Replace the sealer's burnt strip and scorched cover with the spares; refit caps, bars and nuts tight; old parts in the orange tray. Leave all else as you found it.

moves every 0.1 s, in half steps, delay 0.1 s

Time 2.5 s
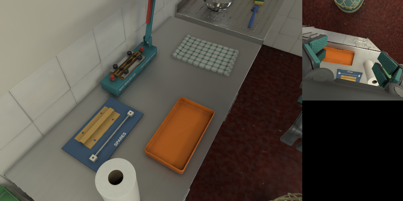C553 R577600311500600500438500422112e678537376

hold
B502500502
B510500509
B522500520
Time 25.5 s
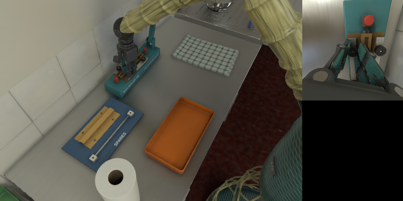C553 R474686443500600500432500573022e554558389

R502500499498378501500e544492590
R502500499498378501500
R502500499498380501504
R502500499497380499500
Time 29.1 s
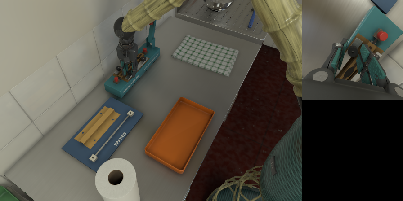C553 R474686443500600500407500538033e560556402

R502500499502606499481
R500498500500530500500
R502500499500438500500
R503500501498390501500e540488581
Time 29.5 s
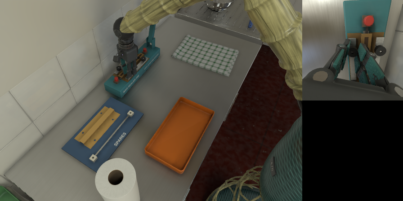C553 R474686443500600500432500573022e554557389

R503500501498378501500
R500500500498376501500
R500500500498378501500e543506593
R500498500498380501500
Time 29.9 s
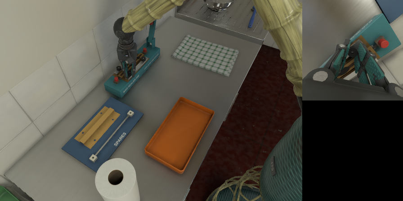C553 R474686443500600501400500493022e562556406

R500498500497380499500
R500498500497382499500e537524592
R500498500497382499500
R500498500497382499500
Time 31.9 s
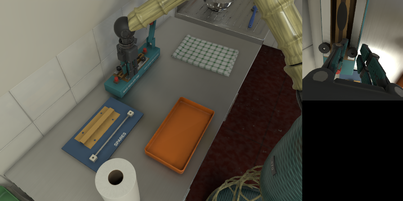C553 R474686443500600500569500427033e580574451

R502500499500616500500
R502500499500616500500
R501498497502616499500e472464433
R499496498502614499500
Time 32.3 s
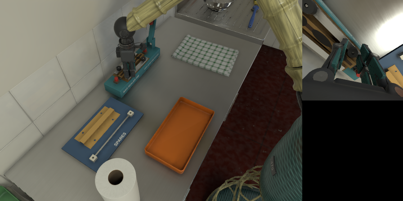C553 R474686443500600500478500402033e574563435

R499500498502616499500
R500500500502618499500
R499498498502616499500e467480424
R501498497502614499500
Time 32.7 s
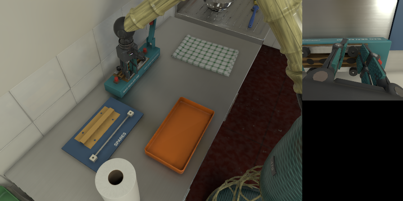C553 R474686443500600500416500446033e568558421

R502500499502614499500
R500500500502616499500
R499500498501616502500
R499500498501616502500e465504423
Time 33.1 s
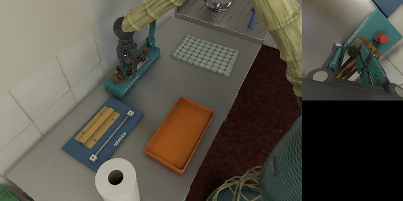C553 R474686443500600500404500529033e561556404

R502500499502616499500
R500500500501616497500
R499498498502604499481
R502500499500528500500e494502485
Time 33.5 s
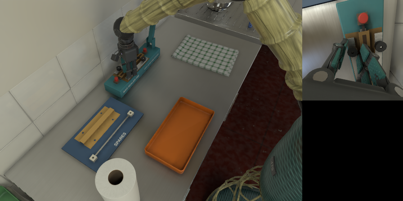C553 R474686443500600500460500592033e553558387

R503500501500438500500
R503498501498392501500
R503498501498382501500e543486586
R500498500500382500500
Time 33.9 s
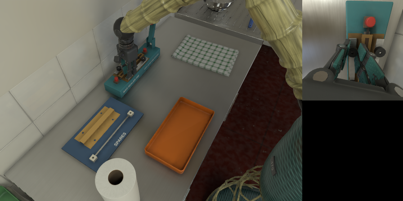C553 R474686443500600500426500567022e555557391

R500498500498382501500
R500498500498382501500e542502591
R500498500497384499500
R500498500497386499500
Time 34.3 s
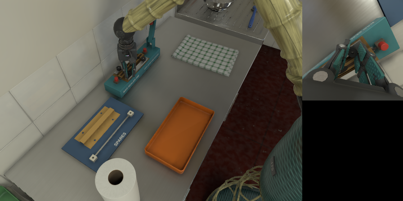C553 R474686443500600500403500474022e565556413

R500498500498384501500
R500498500498384501500e537524587
R500498500498384501500
R500498500498384501500
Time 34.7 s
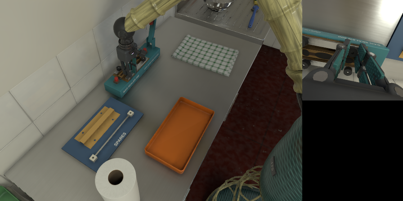C553 R474686443500600501458501409022e572561430

R500498500497386499500
R500498500497384499500e529544578
R500498500498384501500
R500498500497384502500
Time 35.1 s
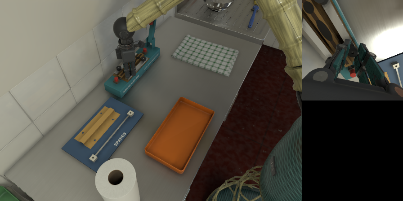C553 R474686443500600501532501405022e577567441

R500496500497384499500
R499494498497388499500e521546555
R499496498498392501500
R502500499500426500500
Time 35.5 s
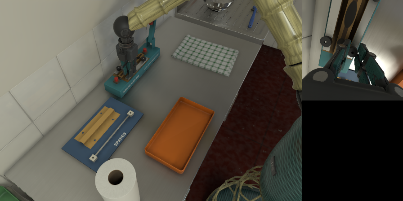C553 R474685443500600500596500472022e583578457

R502498499500470500500
hold
hold
R499484498500522500500
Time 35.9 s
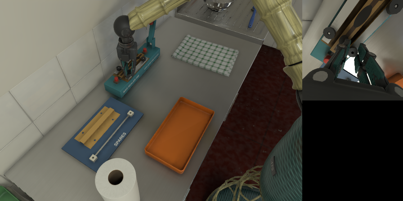C553 R474685443500600500599500485022e583579458

R501470495502546499500e505474481
R514466480502572499500
R525476464502592499500
R531488454500600500500
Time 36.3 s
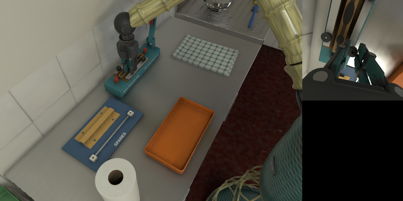C553 R476680440500600500585500447022e584574454

R534500450500602500500e501438439
R530518457500604500500e489446434
R525536467499606498500e472458428
R514552480499608498500e458472427
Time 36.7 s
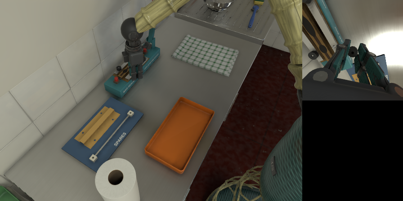C553 R484683430500600500513500401022e582558436

R503560494502606499500e448486431
R502566499502586499500
R500566500500562500500
R500556500500534500500
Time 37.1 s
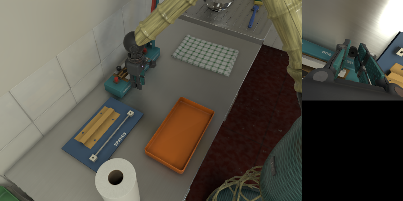C553 R484697430500600500450500413022e571558424

R500544500500512500500
R502524499
R501508497
hold
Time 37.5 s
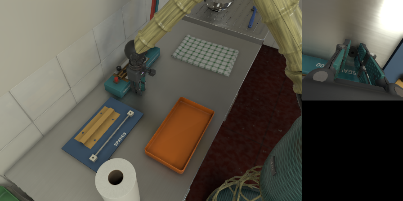C553 R484703430500600500446500416022e567560423

hold
hold
hold
R500500500500500500511
hold
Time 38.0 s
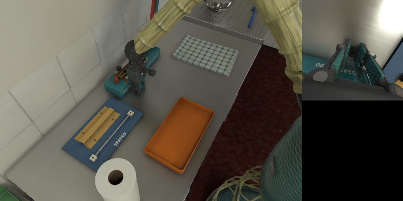C553 R484703429500600500446500416022e567560423

hold
hold
R502494499
R502480499
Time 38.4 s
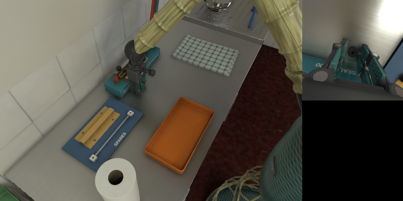C553 R484703430500600500446500416033e567561424

R500466500500508500500
R500450500500526500500
R499440498500546500500
R498434497502566499500e514460445
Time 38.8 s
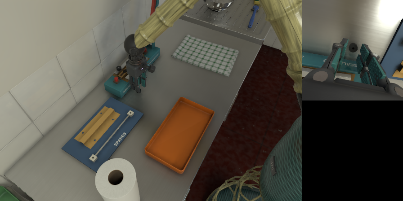C553 R484695430500600499435500424033e570557421

R497436502502582499503
R486444513500594500500
R473458525500598500500
R456476540502600499500
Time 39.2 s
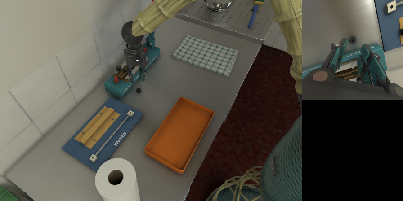C553 R482682432500600499402499478036e572549408

R448490549502600499500e441528451
R443496554502600499500e437538463
R444500556502600499500
R446500550503600501500
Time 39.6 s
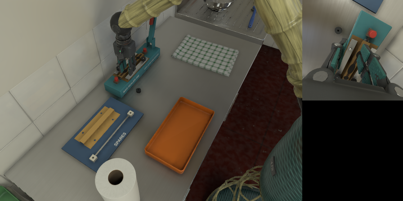C553 R471679442501600500414501551036e560554397

R451502543501590502500
R462500534501568502500
R477500525503544501500
R491500512503520501500
